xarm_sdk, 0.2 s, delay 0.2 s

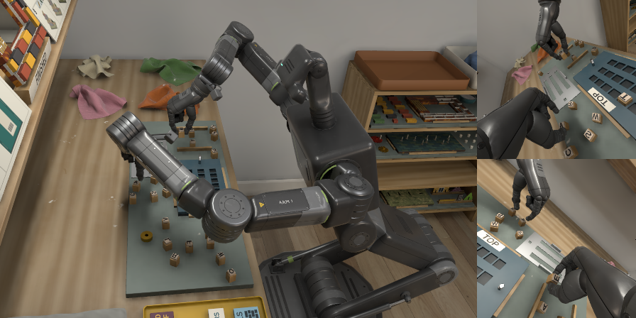R 485 -178 100, 0 -1 -100, 100 3 0, 5, tips 15 31 124, 16 59 126, 7 44 64, -10 41 57, -22 41 52. L 604 -6 86, -1 0 -100, 11 99 0, 19, tips 15 -23 124, 15 -70 125, 7 -43 74, -10 -41 66, -21 -39 60. Base. Camera 592 1049 894, -19 -79 -58, -98 18 8
right.set_servo_cartesian([485.0, -177.5, 100.3, 179.9, 0.7, 91.8])
right.set_gripper_position(48)
right.move_thumb(15.1, 31.1, 124.4)
right.move_index(15.6, 58.8, 125.9)
right.move_middle(6.7, 44.1, 64.1)
right.move_ring(-9.9, 41.0, 57.1)
right.move_little(-21.9, 41.4, 51.7)
left.set_servo_cartesian([604.3, -5.9, 86.1, 179.9, -0.5, 173.7])
left.set_gripper_position(164)
left.move_thumb(14.8, -23.4, 124.0)
left.move_index(15.0, -70.3, 125.4)
left.move_middle(6.6, -43.5, 73.8)
left.move_ring(-9.9, -40.8, 66.1)
left.move_little(-21.4, -39.1, 59.7)
base.move(0.0, 0.0, 0.0)

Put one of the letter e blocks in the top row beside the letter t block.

right.set_servo_cartesian([477.4, -98.4, 100.0, 180.0, -0.2, 134.9])
right.set_gripper_position(0)
right.move_thumb(16.2, 45.2, 120.4)
right.move_index(17.8, 45.4, 121.5)
right.move_middle(6.7, 44.9, 62.5)
right.move_ring(-9.8, 42.6, 55.5)
right.move_little(-21.6, 41.8, 50.9)
left.set_servo_cartesian([622.0, -10.1, 61.7, 179.8, 0.0, 161.3])
left.set_gripper_position(165)
left.move_thumb(15.0, -23.2, 124.1)
left.move_index(14.9, -70.1, 125.4)
left.move_middle(6.5, -43.9, 74.0)
left.move_ring(-9.9, -40.7, 65.6)
left.move_little(-20.6, -38.6, 60.0)
base.move(-0.2, 0.0, 0.0)
